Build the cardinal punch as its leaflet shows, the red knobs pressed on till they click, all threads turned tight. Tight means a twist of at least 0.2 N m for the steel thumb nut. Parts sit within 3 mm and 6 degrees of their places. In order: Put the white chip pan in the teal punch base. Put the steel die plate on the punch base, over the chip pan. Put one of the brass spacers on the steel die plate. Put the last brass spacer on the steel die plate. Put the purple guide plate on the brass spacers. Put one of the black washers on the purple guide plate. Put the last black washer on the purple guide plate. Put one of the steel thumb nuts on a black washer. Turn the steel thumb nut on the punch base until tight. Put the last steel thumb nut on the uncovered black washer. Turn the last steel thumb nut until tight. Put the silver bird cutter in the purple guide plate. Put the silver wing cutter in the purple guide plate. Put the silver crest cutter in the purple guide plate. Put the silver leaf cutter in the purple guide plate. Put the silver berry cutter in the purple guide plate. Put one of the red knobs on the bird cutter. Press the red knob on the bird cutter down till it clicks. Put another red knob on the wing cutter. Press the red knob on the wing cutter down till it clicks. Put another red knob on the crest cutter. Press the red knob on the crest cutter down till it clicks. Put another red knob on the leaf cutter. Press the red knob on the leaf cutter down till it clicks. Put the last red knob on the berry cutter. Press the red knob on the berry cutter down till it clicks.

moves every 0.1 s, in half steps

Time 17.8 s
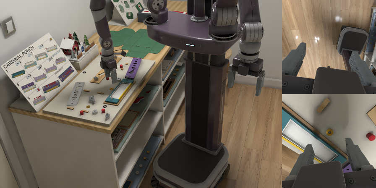C534 R441742644501600500459500591068e445615645 L584679509500600499421500561094e585576560

R408498490500612500500e475508506
R411498489500612500500
R408498490502614501504
R409498488501614503500
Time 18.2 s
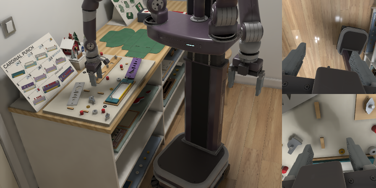C534 R422743641502600500540499592072e440618646 L584679509500600499421500561094e585576560

R409498488499612502500
R409498488499612502500
R411502489499610502504
R417508489501604503500
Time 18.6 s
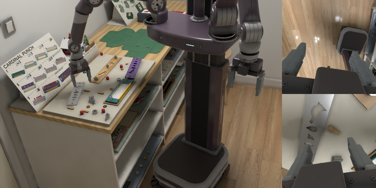C534 R402743638501600500594499533076e436625647 L584679509500600499421500561094e585576560

R435520493501582503500
R467534496499544502500
R489532500499518502500
R500516500
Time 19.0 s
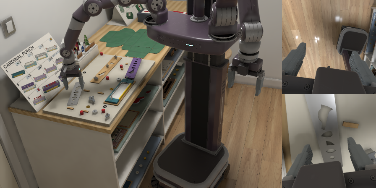C534 R393749637501600500600499493076e434636647 L584679509500600499421500561094e585576560

hold
hold
hold
R501522503500500500493
